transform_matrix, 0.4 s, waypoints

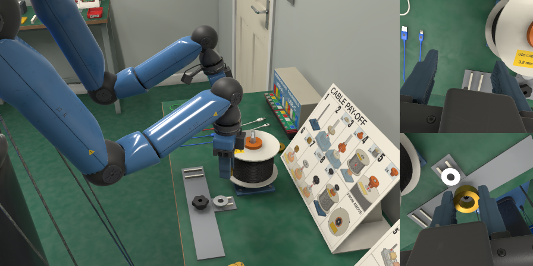R 489 -39 971, -1 0 -100, -41 -91 1, 31. L 535 219 1020, 25 0 -97, 0 -100 0, 70. Base. Camera 325 -858 1630, 10 83 -54, 99 -14 -4
right matrix: 0.913 -0.407 -0.005 0.489 -0.407 -0.913 -0.003 -0.039 -0.003 0.005 -1.000 0.971; gripper: 0.031
left matrix: 0.968 -0.002 0.250 0.535 -0.002 -1.000 0.000 0.219 0.250 -0.001 -0.968 1.020; gripper: 0.070
base: 0.000 0.000 0.000

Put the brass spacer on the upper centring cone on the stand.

right matrix: 0.914 -0.406 -0.004 0.513 -0.406 -0.914 -0.002 -0.007 -0.003 0.003 -1.000 0.990; gripper: 0.021
left matrix: 0.934 -0.002 0.357 0.510 -0.002 -1.000 0.000 0.273 0.357 0.000 -0.934 1.020
